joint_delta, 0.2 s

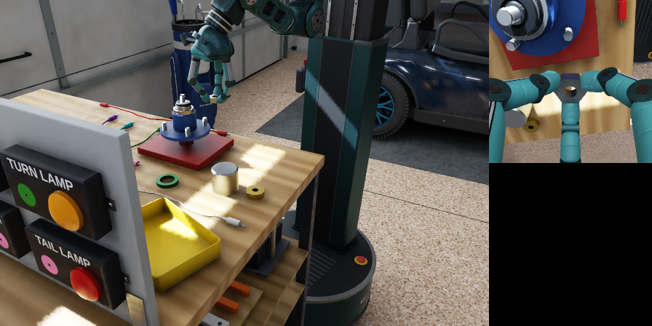R joints -3 2 115 -19 -82 -154, 441 -15 990, 0 -1 -100, -90 43 -1, 21, tips 0 -19 151, 16 9 151, -16 9 151. Torso joints 835. Base. Camera 1040 665 1308, -63 -61 -49, -70 72 0

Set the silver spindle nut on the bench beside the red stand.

R462437498520568490486t500516492i479488488m522488486 B500500500
